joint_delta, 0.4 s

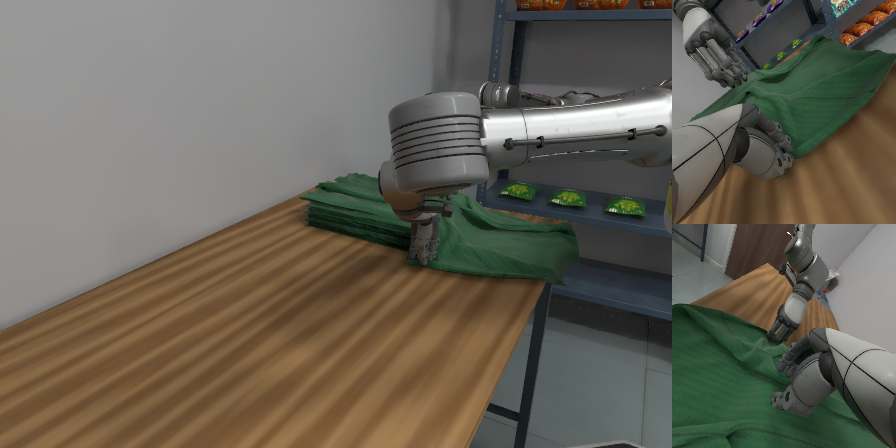R joints 57 49 -50 119 86 -65 -12, 561 -53 112, 1 4 -100, 8 100 4, 32, tips 15 27 134, 25 75 136, 6 75 135, -11 75 132. L joints 70 67 -88 124 86 -31 -15, 530 143 17, 1 -4 -100, -15 99 -4, 0, tips 18 -48 132, 26 -62 135, 6 -61 134, -11 -56 131. Torso joints 658. Base. Camera 119 1051 475, 53 -76 -36, -82 -57 0

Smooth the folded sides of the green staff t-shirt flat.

R507505506497514494497508t499496500i500505500m500504500r500504500 L500499500500499500500500t501489495i498511496m500502499r500500500 B500500500
